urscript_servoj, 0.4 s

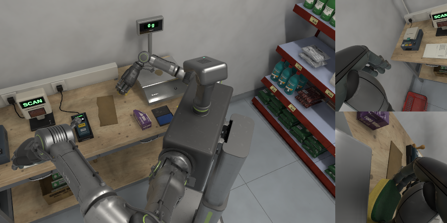R joints 16 46 94 82 -77 -100, 622 -434 974, 55 2 -83, -12 99 -5, 73, tips 18 11 148, 25 103 150, 5 102 149, -15 98 145, -33 99 130. L joints 22 135 124 119 -54 37, 444 406 1455, 0 0 -100, -100 0 0, 114, tips 18 13 147, 25 -124 148, 5 -124 149, -15 -125 145, -33 -123 122. Torso joints 852. Camera -30 691 2230, 19 -63 -76, -94 -35 5
servoj([0.2745, 0.7991, 1.6351, 1.4319, -1.3487, -1.7444]) # right
rq_move(91) # right
set_thumb([0.018, 0.011, 0.148]) # right
set_index([0.025, 0.103, 0.150]) # right
set_middle([0.005, 0.102, 0.149]) # right
set_ring([-0.015, 0.098, 0.145]) # right
set_little([-0.033, 0.099, 0.130]) # right
servoj([0.3921, 2.3632, 2.1621, 2.0735, -0.9495, 0.6485]) # left
rq_move(0) # left
set_thumb([0.018, 0.013, 0.147]) # left
set_index([0.025, -0.124, 0.148]) # left
set_middle([0.005, -0.124, 0.149]) # left
set_ring([-0.015, -0.125, 0.145]) # left
set_little([-0.033, -0.123, 0.122]) # left
set_torso([0.852])

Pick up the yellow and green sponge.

servoj([0.2619, 1.0528, 1.7822, 1.5648, -1.3384, -1.5747]) # right
rq_move(121) # right
set_thumb([0.018, 0.013, 0.148]) # right
set_index([0.025, 0.101, 0.150]) # right
set_middle([0.005, 0.101, 0.149]) # right
servoj([0.3937, 2.3622, 2.1628, 2.0727, -0.9507, 0.6496]) # left
